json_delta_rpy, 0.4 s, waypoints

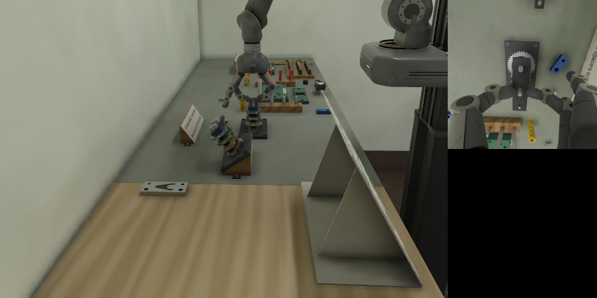R 513 -143 116, 0 0 -100, 100 3 0, 23, tips 0 -27 160, 30 95 176, 0 19 161, -30 97 176. Base. Camera 411 1360 552, 13 -91 -38, -99 -13 -3

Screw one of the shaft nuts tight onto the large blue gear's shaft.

{"arm": {"position": {"x": 22.5, "y": -14.0, "z": 25.1}, "rotation": {"roll": 0.0, "pitch": -0.2, "yaw": -11.7}, "grip": 0.27, "thumb": {"thumb_x": 0.0, "thumb_y": -6.0, "thumb_z": -1.0}, "index": {"index_x": 0.0, "index_y": 18.1, "index_z": -9.4}, "middle": {"middle_x": 0.0, "middle_y": 12.0, "middle_z": -1.0}, "ring": {"ring_x": 0.0, "ring_y": 21.6, "ring_z": -13.6}}, "base": {"forward": 0.1, "left": 0.0, "turn_left": 0.0}}
